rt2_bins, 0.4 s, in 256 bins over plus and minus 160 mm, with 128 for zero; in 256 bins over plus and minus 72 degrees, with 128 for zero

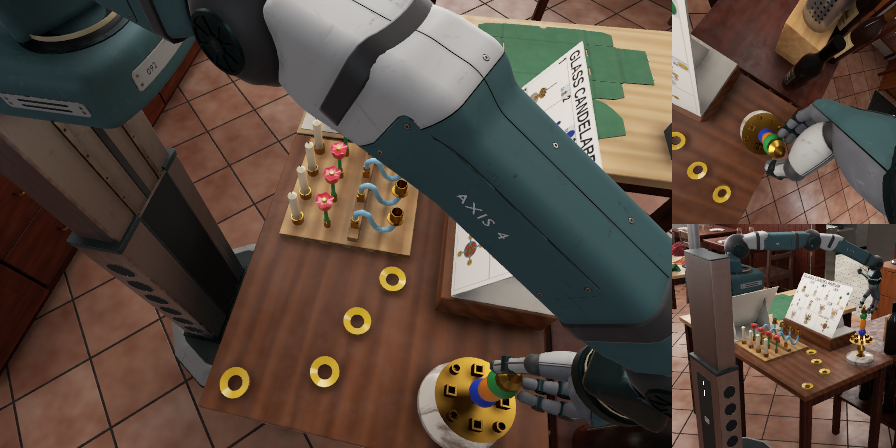R 645 -256 293, -59 13 -80, 78 -17 -60, 40, tips 15 19 124, 21 75 125, 4 74 125. Base. Camera 476 -380 799, -15 50 -86, 98 21 -5

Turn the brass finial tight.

0 128 131 128 128 128 212 147 128 128 128 128 128 128 128 128 128 128 128 128
